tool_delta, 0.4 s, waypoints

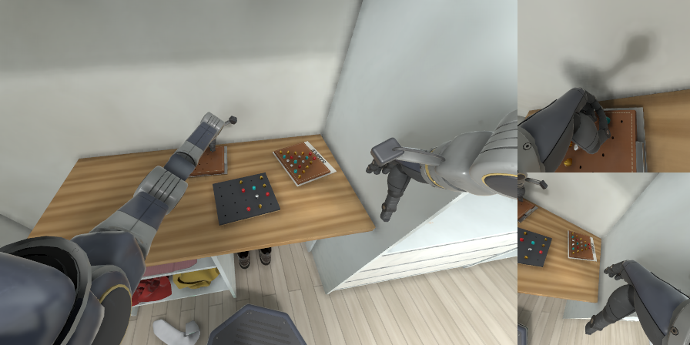R 246 323 237, 0 100 0, 18 0 98, 96, tips 15 -12 123, 21 106 124, 4 106 125, -13 107 122, -28 104 102. L -221 598 671, 0 100 2, 62 2 -79, 0, tips 17 -40 104, 20 -51 105, 7 -43 71, -10 -40 63, -21 -39 57. Base. Camera 620, 0 75 66, 100 0 0

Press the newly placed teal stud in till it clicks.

R500500500500500500500 L492507534498499499501t506470478i507526478m500500495r500500496l500500497 B500500500
